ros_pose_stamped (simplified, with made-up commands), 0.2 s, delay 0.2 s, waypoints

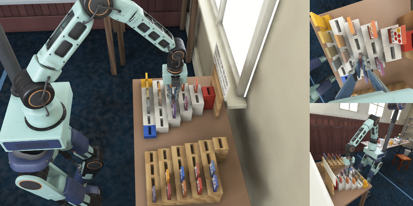R 524 152 96, 0 0 -100, 100 0 0, 8. Base. Camera 383 -730 1153, 4 63 -78, 100 -7 0
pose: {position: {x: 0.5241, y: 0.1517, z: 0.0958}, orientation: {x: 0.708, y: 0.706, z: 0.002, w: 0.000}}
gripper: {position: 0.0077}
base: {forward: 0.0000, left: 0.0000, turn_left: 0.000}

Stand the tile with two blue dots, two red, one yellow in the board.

pose: {position: {x: 0.5243, y: 0.1518, z: 0.0940}, orientation: {x: 0.707, y: 0.707, z: 0.000, w: 0.002}}
gripper: {position: 0.0007}
base: {forward: -0.0001, left: 0.0008, turn_left: -0.001}
